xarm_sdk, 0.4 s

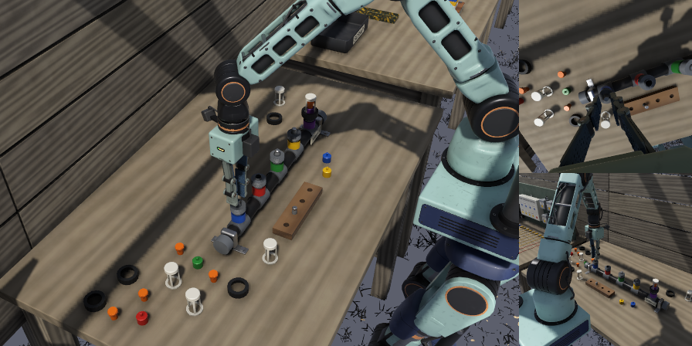R 459 288 131, 0 0 -100, 0 -100 0, 22. Base. Camera -97 1059 1004, 41 -64 -65, -85 -53 -1
arm.set_servo_cartesian([459.1, 287.8, 130.6, -179.8, -0.2, 0.0])
arm.set_gripper_position(137)
base.move(0.0, 0.0, 0.0)

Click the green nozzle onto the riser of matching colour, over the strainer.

arm.set_servo_cartesian([470.2, 355.1, 140.8, -179.9, 0.2, 9.5])
arm.set_gripper_position(230)
base.move(-0.2, -0.1, 0.0)
